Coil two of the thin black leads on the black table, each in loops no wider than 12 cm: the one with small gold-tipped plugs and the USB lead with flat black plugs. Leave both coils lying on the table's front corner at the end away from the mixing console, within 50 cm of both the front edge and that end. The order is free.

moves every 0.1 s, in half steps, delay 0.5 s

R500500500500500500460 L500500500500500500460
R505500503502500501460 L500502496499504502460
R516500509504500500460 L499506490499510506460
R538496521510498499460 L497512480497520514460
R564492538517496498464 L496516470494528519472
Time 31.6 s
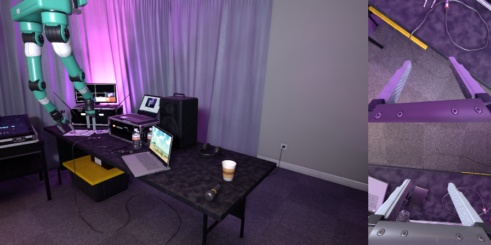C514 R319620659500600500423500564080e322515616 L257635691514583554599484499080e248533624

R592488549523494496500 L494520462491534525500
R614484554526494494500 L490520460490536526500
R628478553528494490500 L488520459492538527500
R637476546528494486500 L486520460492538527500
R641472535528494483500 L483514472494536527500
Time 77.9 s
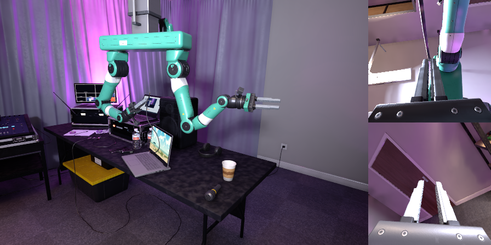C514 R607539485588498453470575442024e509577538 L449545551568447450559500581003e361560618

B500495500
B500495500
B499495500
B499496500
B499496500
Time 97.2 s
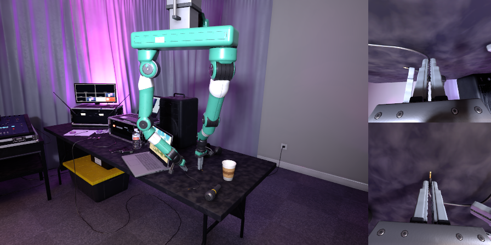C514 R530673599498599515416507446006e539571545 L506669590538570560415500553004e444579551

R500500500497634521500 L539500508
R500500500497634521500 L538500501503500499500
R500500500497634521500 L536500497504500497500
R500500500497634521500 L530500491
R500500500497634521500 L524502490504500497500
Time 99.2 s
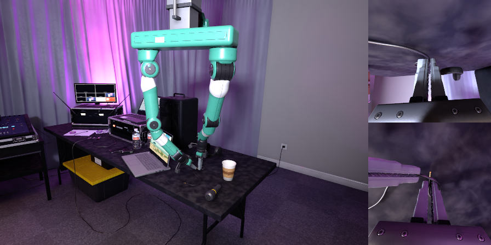C514 R530673599497599515549488586006e539571545 L521669596549564560423500563004e458579552

R520506484502452492510 L520512484
R524502481505468496500 L513508489
R526494478508482498500
R531482474518494501500
R534468471526498503500
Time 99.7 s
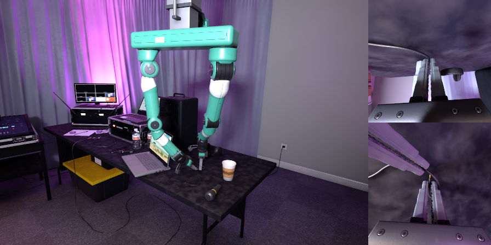C514 R532673598497599516497484599011e540572543 L523671594549564560423500563004e461579552

R531456474525500505500
R523452479522494501500
R513462489516460488500
R506480494512420475500
R503492499509392464500
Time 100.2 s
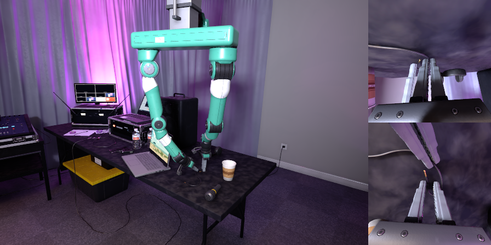C514 R537672594497598522482478596016e543576534 L524672593549564559423500563004e465579552

R500500500507380458508
R500500500506376456500
R500500500506374456500
R500500500506374456500
R500500500506374456500
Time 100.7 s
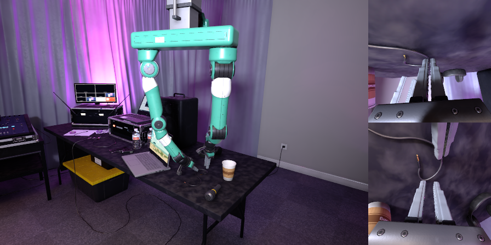C514 R541664590494594533448469580016e545579516 L524672593549564559423500563004e465579552

R500500500506374456500
R500500500506374456500
R500500500508374456500 L502500501497500501500
R500500500508374456500 L504500505496500503500
R500500500508374456500 L504500509495500504500
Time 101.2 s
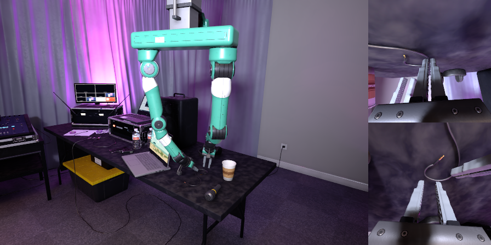C514 R541664590495594533400492505024e545579516 L524672593549564559423500563004e465579552

R500500500507374454500 L505502512494500506500
R500500500507374454500 L507502513494500506500
R500500500506372456500 L507500513493500505500
R500500500506374456500 L508500511493500505500
R500500500506374456500 L506498510494500503500
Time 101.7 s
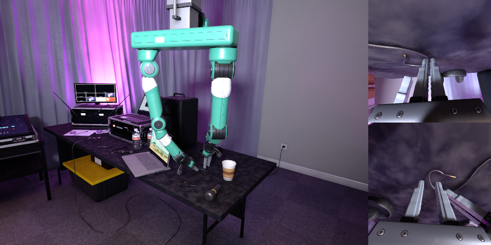C514 R541664590494594533430520432024e545579516 L525672593548565559423500563004e465579553

R500500500508374456500
R495500504507380458500 L503500504
R474502522503414470500
R450508541498452483500
R442516550489482491500
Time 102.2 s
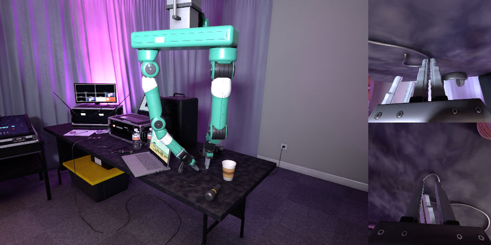C514 R541664591495594533518533407024e545579516 L526672596545570555423500563004e464579553

R448526544480494496500
R466534529474498497500
R483540514474500497500
R494534503480502498500
R498526499
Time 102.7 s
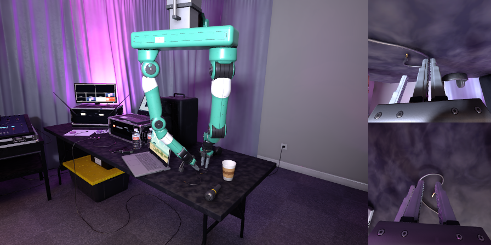C514 R535666596495595531577523440024e544578524 L526672596545571555422500563004e464579554

hold
R499508497498500499500
R501502498
R500500500500500500476
hold
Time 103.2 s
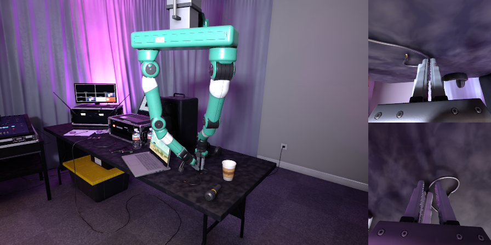C514 R530672599497599517577513438024e540572542 L526672596545571555422500563004e464579554

hold
hold
hold
hold
hold
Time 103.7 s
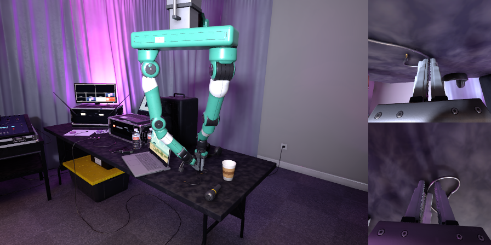C514 R530674599497599515577512437008e539570547 L526672596545571554423501563004e464579554

hold
hold
R501498498501504498500 L496504495502498501522
R501496498503510499500 L494508490
R501496498505520498500 L488512477500494500500
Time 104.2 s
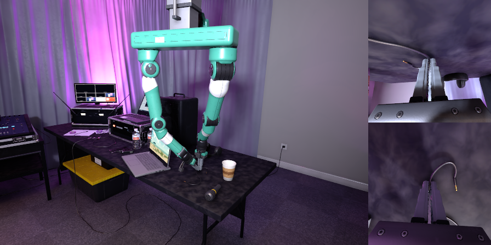C514 R530674599497599516577512437004e539570547 L526672596545571554423501563004e464579554

R500496500507532499500 L484510466500490500500
R499498502510538499500 L480508462499488502500
R500500500512540500500 L476506461499488502500
R500500500512538500500 L474502465497488501500
R500500500512538502500 L473502467497488501500
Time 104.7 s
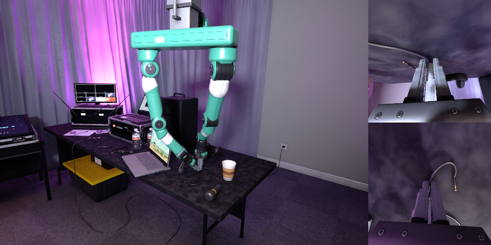C514 R530673599498599517574512434004e539571544 L525673595544571555422500562026e465579554

R500500500511538501500 L472502468497488501500
R499500502512538502500 L470502467499488502500
R499500502511538504500 L466502470499488502500
R500500500511536504500 L465500472499488502500
R502500501509532505500 L470500479499490502500
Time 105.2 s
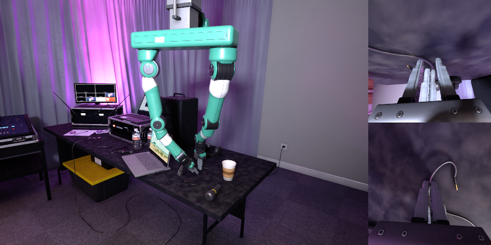C514 R530673599504597524553518417004e538573539 L521674587539571558417500555026e463579551

R500500500504524505500 L475500484500492500500
R500500500503514504500 L484502491500494500500
hold
hold
L498500499500500500474
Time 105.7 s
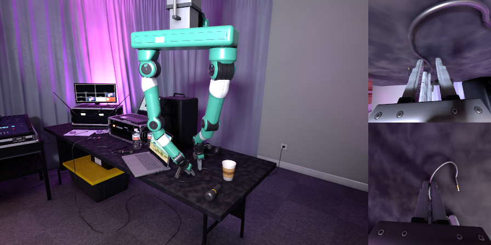C514 R530673599509595530529526408004e537574536 L514674581533572561412500548026e461579550

hold
hold
hold
hold
hold
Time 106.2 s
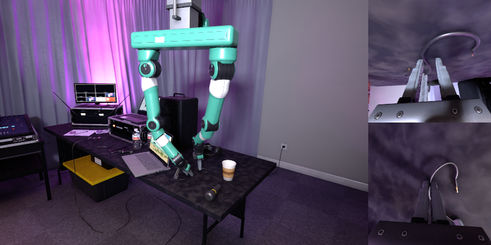C514 R530673599509595530523527407004e537574536 L512674580532572562411500546026e460579550

R500500500499502502500
R500498500492510510500 L500494504
R502496501485520519500 L498486508500502500500
R502496501479528525500 L496480511500504500500
R499496502478538527500 L495476513500506500500
R500498500483566527500 L494476524501508498500
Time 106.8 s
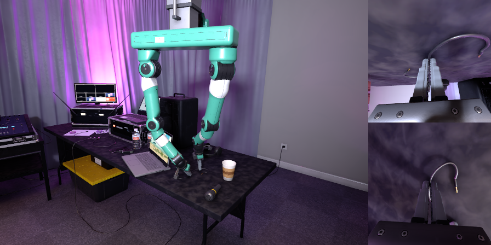C514 R530673599509595530523527407004e537574536 L512674580532572562411500546004e460579550

R500498500488598525500 L491476534504512497500
R500500500494620524500 L493478542504516497500
R500500500496630520500 L495480543504516497500
R500500500496634520500 L502486542504516497500
R500500500496636520500 L507492541504516497500
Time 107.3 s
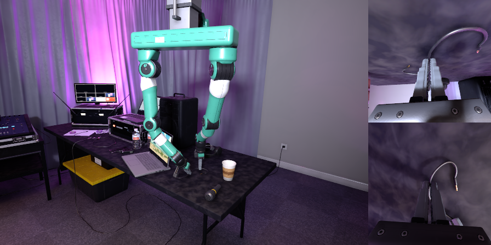C514 R530673599501598520507520402004e539573541 L512671581533572561412500547004e455579552

R500500500497636521500 L512498536504516497500
R500500500497636521500 L517500532504514497500
R500500500497638521500 L520500525504510497500
R500500500497638521500 L526498519504506497500
R500500500497638521500 L529498514504502497500
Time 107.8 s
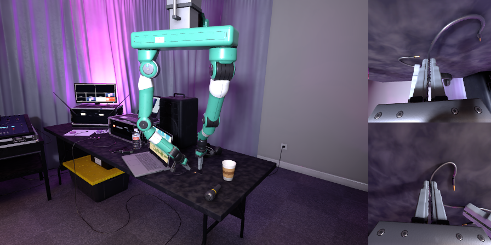C514 R530672599497599515431509428004e539571545 L510667589540571559417500556004e445579552

R500500500496636523500 L530498508504500497500
R500500500496636523500 L530500500504500497500
R500500500496636523500 L527500497
R499500502497636521500 L521502496502500497500
R499500502497638521500 L514502496502500497500
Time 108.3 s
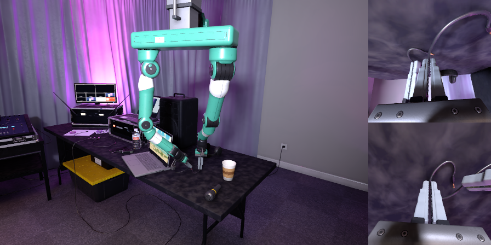C514 R530672599498599515402495518004e539571545 L514667595546568557422500563004e447579550

R500500500497638521500 L510502494
R500500500496630520500 L507502492504500497500
R500500500497592514500 L504500493
R500498500498552508500
R499498502501520503500 L501500498
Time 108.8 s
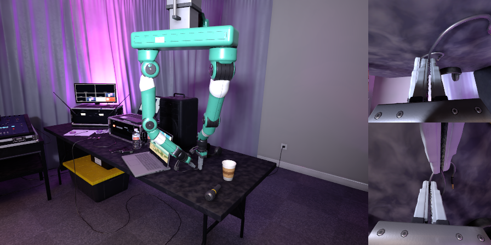C514 R530672599497599515461485591004e539571545 L520667596547566558423500563004e452579551

hold
hold
hold
hold
hold
